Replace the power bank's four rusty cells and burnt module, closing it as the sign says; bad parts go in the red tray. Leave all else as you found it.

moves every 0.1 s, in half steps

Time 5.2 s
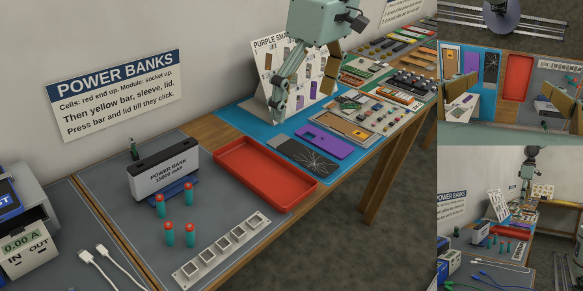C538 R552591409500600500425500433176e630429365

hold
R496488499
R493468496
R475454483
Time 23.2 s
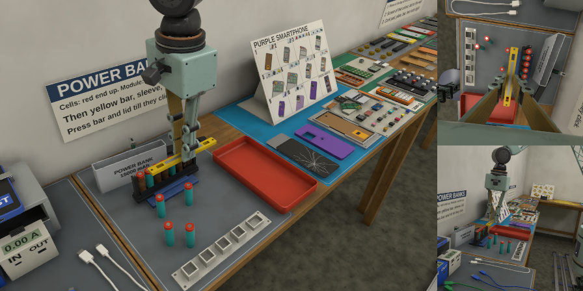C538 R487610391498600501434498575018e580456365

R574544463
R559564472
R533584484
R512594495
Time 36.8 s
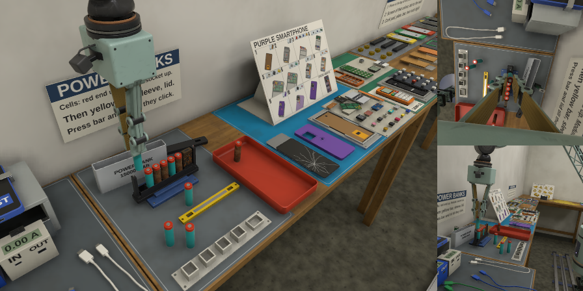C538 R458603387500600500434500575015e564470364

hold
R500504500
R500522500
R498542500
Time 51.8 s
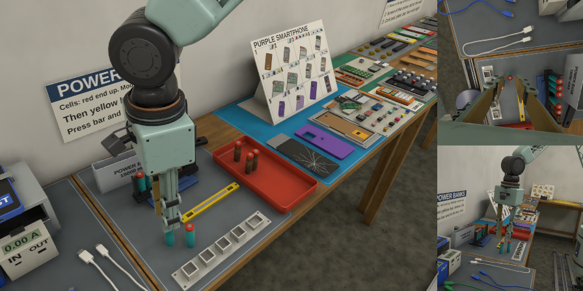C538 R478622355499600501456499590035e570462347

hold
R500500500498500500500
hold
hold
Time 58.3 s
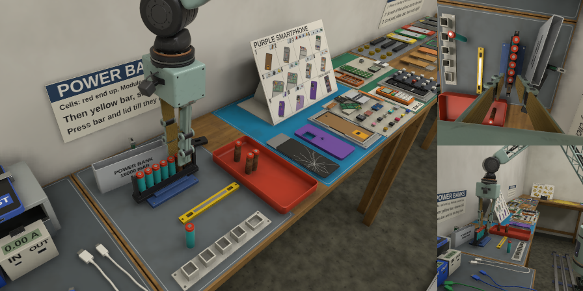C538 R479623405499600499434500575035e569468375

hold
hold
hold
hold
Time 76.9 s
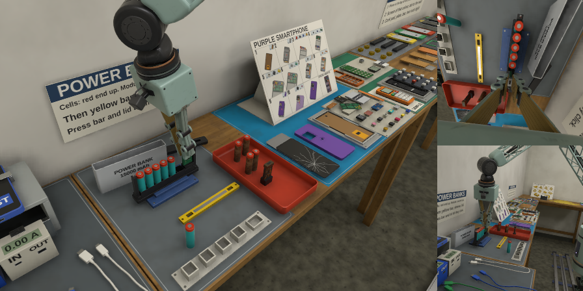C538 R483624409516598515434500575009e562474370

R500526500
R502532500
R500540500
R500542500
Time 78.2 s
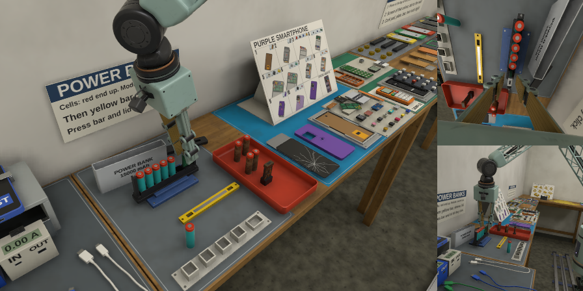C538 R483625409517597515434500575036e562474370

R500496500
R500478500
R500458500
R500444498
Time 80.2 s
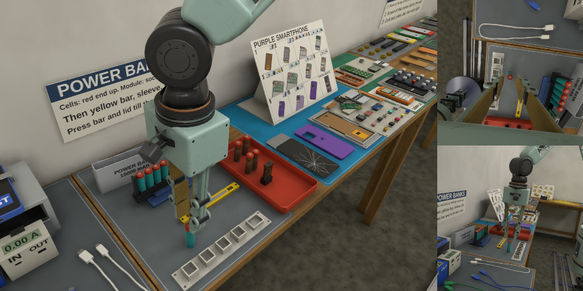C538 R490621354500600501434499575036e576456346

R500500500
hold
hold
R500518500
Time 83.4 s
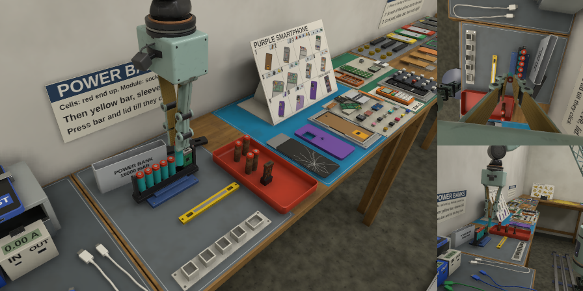C538 R481604397500600499434501575016e577459369

R490494553
R494506531
R497506514
R499504504
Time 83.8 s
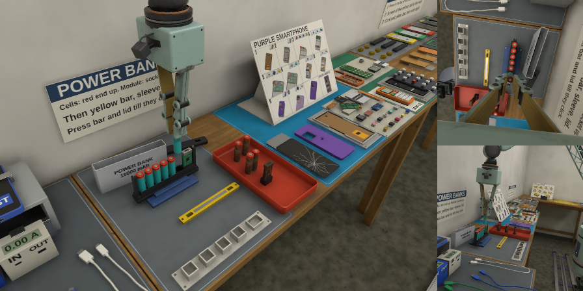C538 R479604406500600499434501575016e576461373

hold
hold
R500520498
R500540500
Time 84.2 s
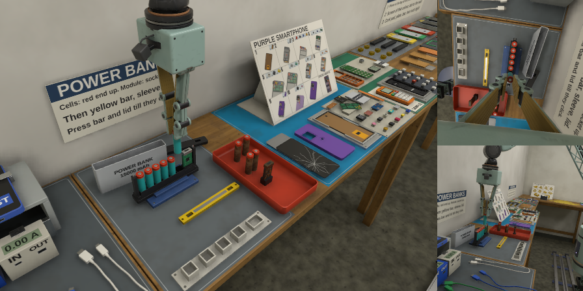C538 R479605405500600500434500575016e576461373

R498560500
R500562500
R500554500
R500542500
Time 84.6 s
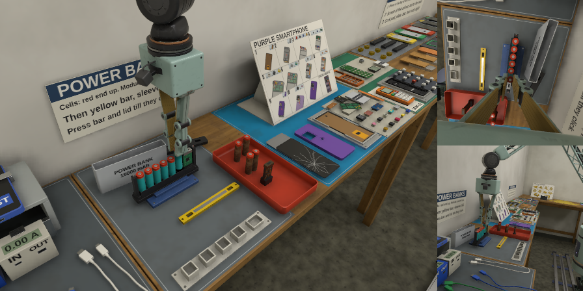C538 R479618405500600500434501575016e571466374

R500530500
R500522500
hold
R500504500
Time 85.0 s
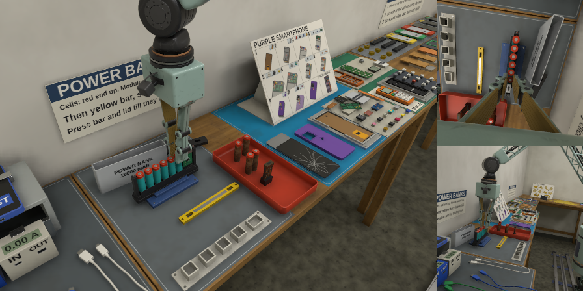C538 R479623405500600500434500575016e569468375

R500504500
hold
R500504500500500500519
R500504500
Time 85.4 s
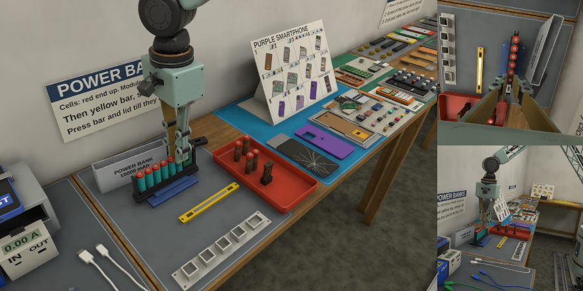C538 R479623405500600500434500575018e569468375

hold
hold
R500496500
R500476500
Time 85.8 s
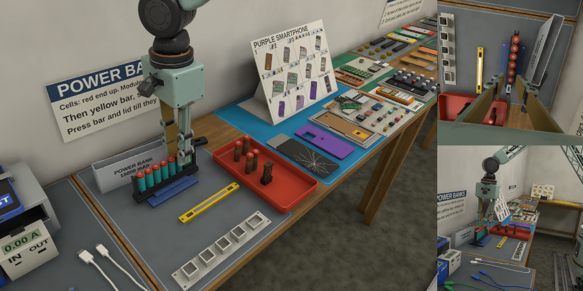C538 R479623405500600500434500575035e569468375

R502456499
R511446490
R517454482
R533488467
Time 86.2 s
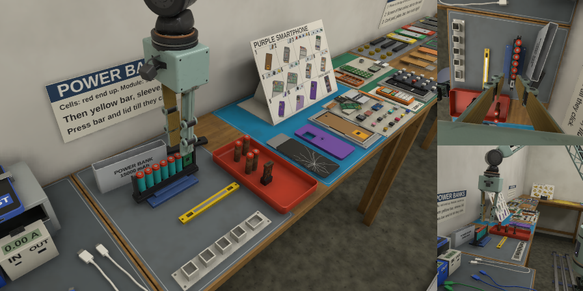C538 R482613403499600500434499575035e574462373

R545526454
R551556445
R554566442
R553570446
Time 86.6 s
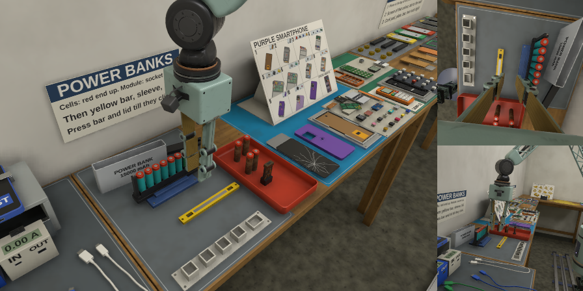C538 R494625391499600501434499575035e576459367

R547566452
R533552469
R519536484
R508518494
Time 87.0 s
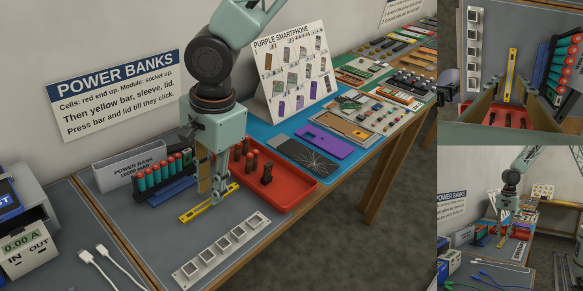C538 R500636385499600500434499575035e574461365

hold
hold
hold
R498514500
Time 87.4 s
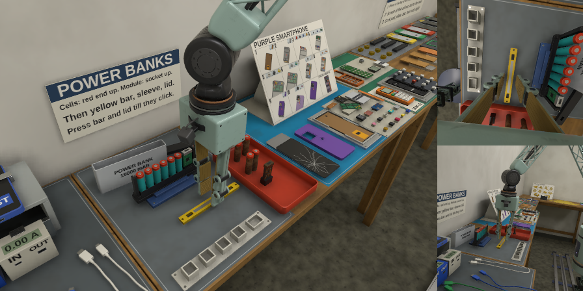C538 R500636384500600500434500575035e574461365

R500524500
R500524500500498500500
R500514500
R500506500
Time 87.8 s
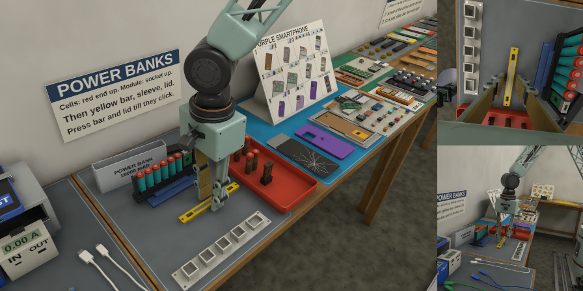C538 R500641384500600500433500575035e571463366

hold
R500500500
R498500500500500500465
hold
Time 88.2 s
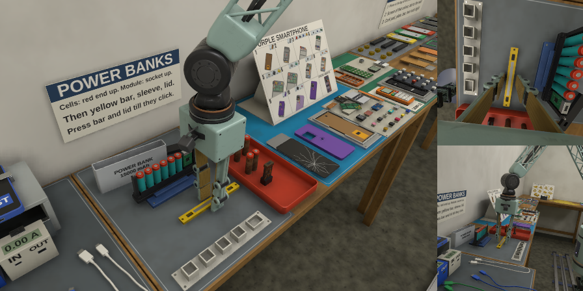C538 R500641384500600500433500575032e571464366

hold
hold
hold
hold
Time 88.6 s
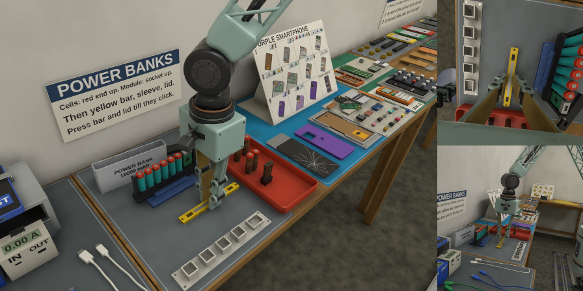C538 R500641384500600500433500575018e571464366

hold
hold
hold
hold
R500482502
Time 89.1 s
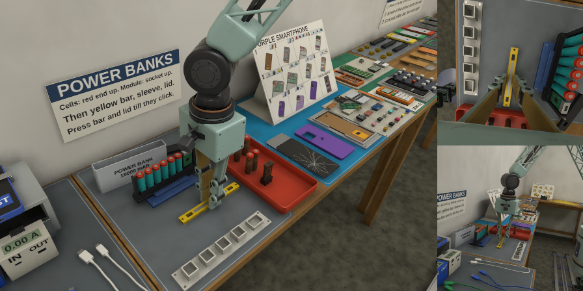C538 R500641384500600500433500575018e571464366

R495462503
R481442510
R466436518
R450436526
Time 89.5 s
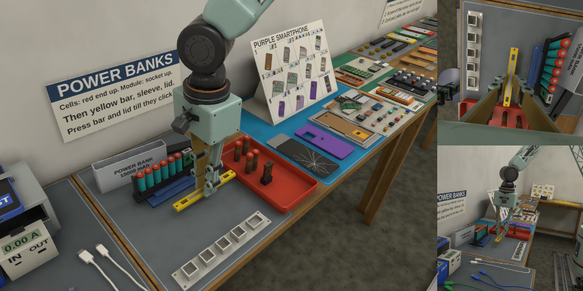C538 R496629387500600500433500575018e575460365

R436442531
R426450537500502500500
R428456537
R433464534
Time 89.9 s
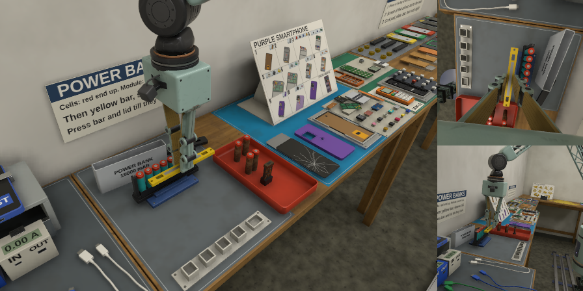C538 R481617394501600499434502575018e572463368

R441476530
R458494520
R476508512
R490508506
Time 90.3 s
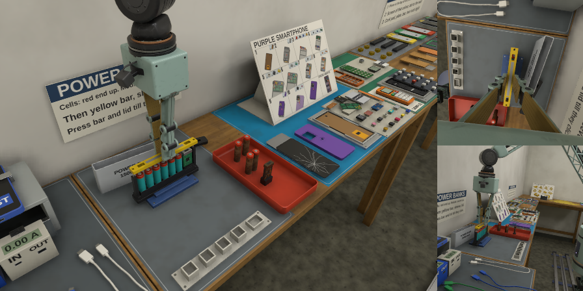C538 R472615398501600499434501575018e567468371

hold
hold
hold
R500508500
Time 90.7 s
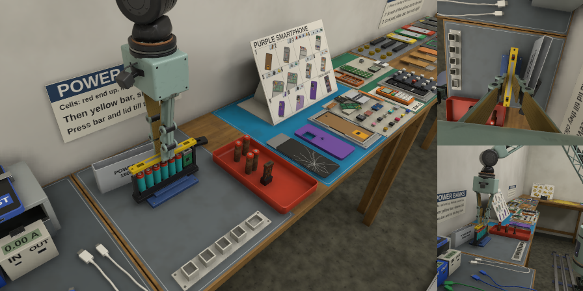C538 R471615399500600500434500575018e568468371

R500516500
R498520500
R500516500
R500508500
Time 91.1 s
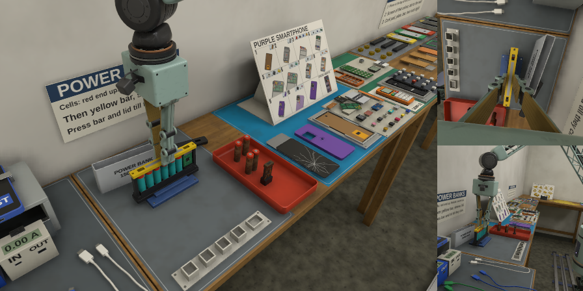C538 R471619399500600500434500575018e566470371

R500504500
hold
hold
R500512500
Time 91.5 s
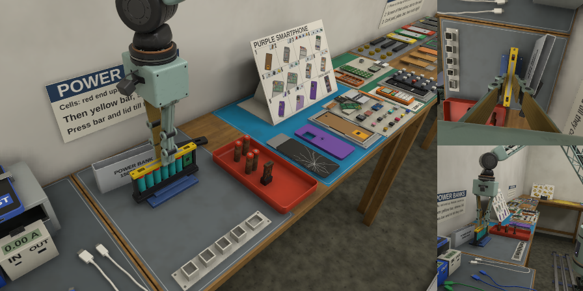C538 R472619399500600500434500575018e566470371

R500522500
R500532500
R500542500
R500544500
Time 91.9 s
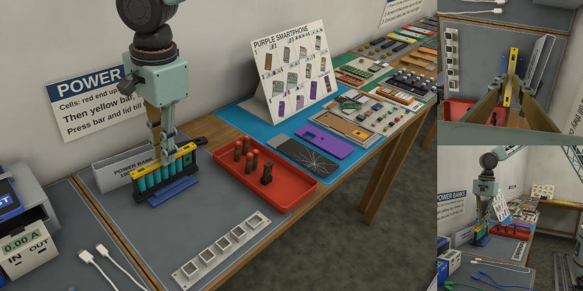C538 R472619399500600500434500575018e566470371

hold
hold
R500526500
R500510500
R500502500
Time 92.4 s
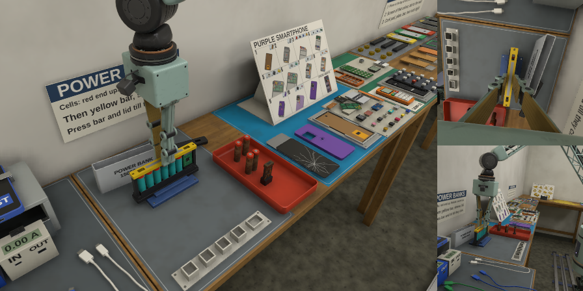C538 R472619399500600500434500575018e566470371

R500496500
R500494500
hold
hold
R500494500500500500517
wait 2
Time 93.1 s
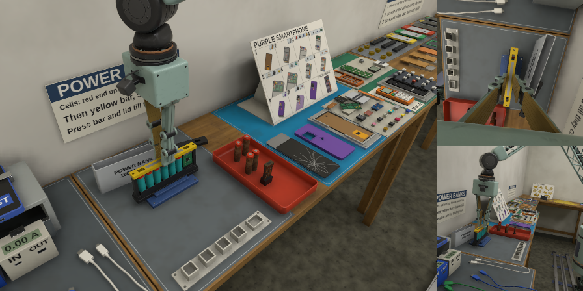C538 R471619399500600500434500575021e566469371

hold
hold
hold
R500492500
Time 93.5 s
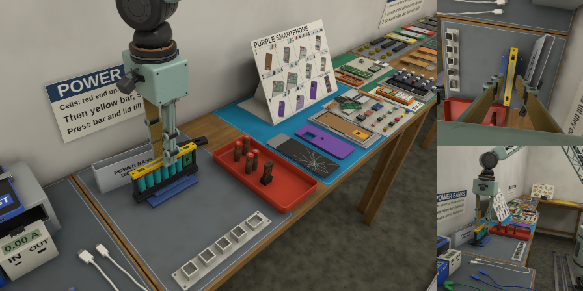C538 R471618399500600500434500575035e567469371

R498476500
R489466503500500500510
R473470510500502500500
R449486520500506500500
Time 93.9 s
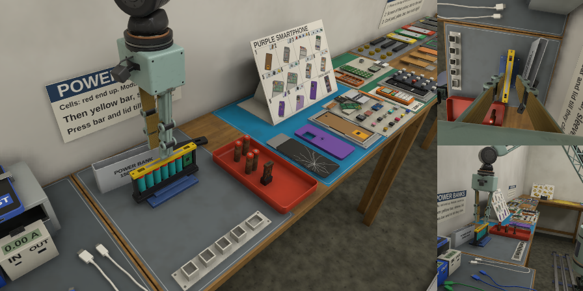C538 R469612400500600500435500576038e567469371

R429504527500512500500
R423520528500514500500
R427528527500514500500
R445528523
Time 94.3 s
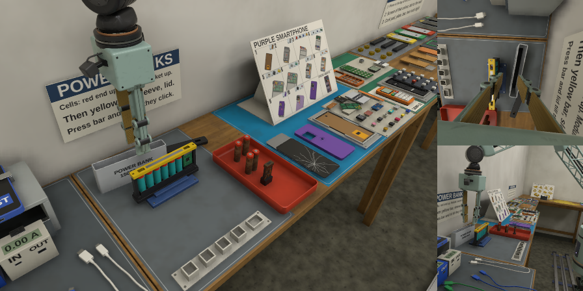C538 R453614405501600499442501581045e556483375

R465526514501504502500
R484518506
R493508502
hold
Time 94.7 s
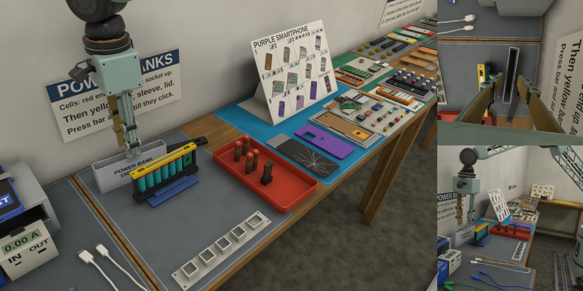C538 R448618407501600500443501582045e552488376

hold
R500514500
R500530500
R500538500
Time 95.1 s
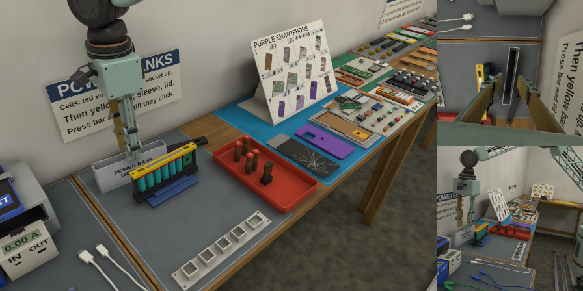C538 R448621407500600500443500582045e551489376

R500536500
R500526500500500502500
R500518502
hold
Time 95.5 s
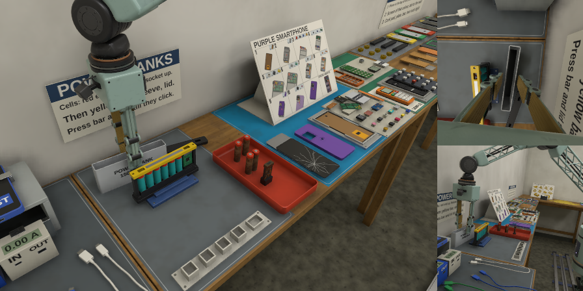C538 R448627407500600500443500582045e550491377

R500502500
hold
R500500500500500500481
R500500500
hold
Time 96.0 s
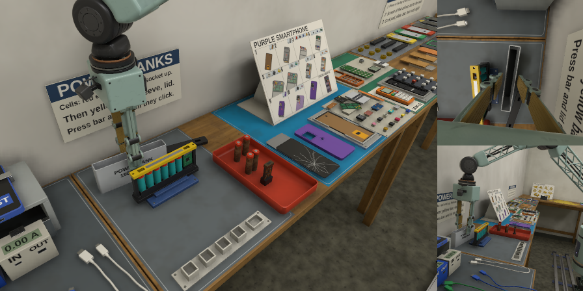C538 R448628407500600500443500582043e550491377

hold
hold
hold
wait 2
R500476500
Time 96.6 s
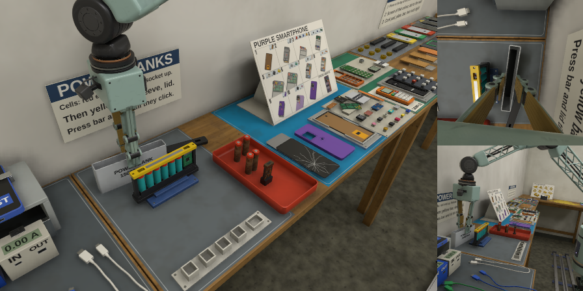C538 R448627407500600500443500582028e550491377

R500450500
R509420496
R518408492
R546410483500494500500
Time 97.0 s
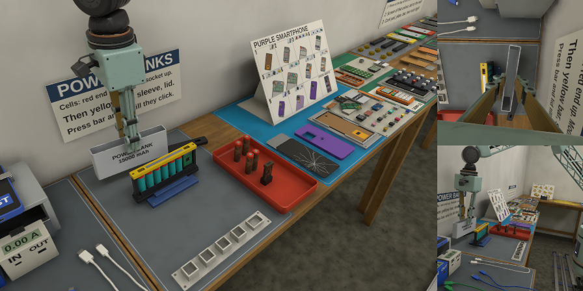C538 R450612406499600500443500582028e556483375

R569426474500488498500
R582448470500484498500
R582468470499484498500
R562492477
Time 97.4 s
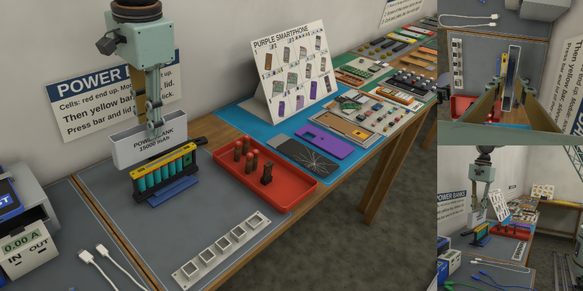C538 R467600400498600500435498576028e571465370

R535510486
R514514493
hold
hold
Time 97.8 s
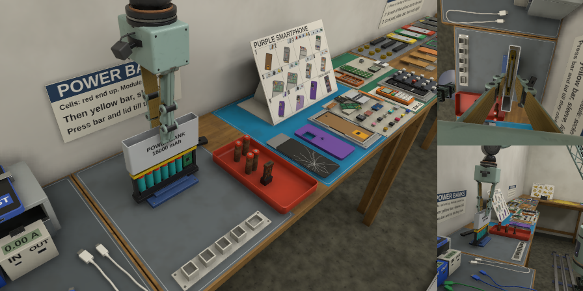C538 R472601399499600500434500575028e573462369

hold
hold
hold
R500514500
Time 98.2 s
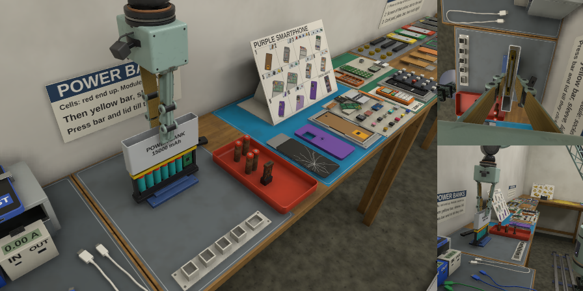C538 R472601399500600500434500575028e573463369

R500532500
R500546500
R500552500500498500500
R500558500
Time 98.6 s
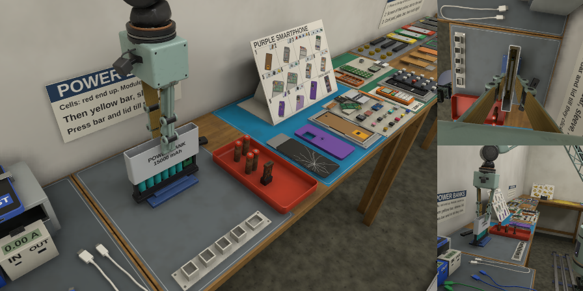C538 R472610399500600499434501575028e569466370

R500562500
R500550500
R500538500
R500530500
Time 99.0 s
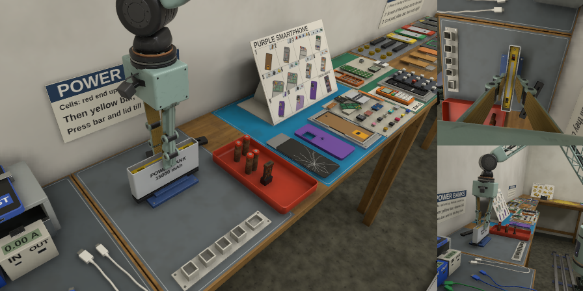C538 R472621399500600499434501575028e565471371

R500526500
R500520500
hold
R500522500
hold
R500520500
R500512500
R500502500500500500517
